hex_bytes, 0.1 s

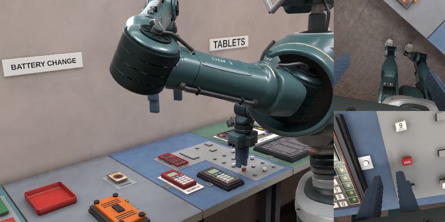R 252 533 1214, -5 100 -2, 79 5 61, 21. L -8 190 809, 1 100 0, 45 -1 89, 110. Base. Camera 1401, -1 26 97, 100 4 0

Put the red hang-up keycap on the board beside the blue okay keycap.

83687681F7D87EE7FFCFB800800800800800800000800800800
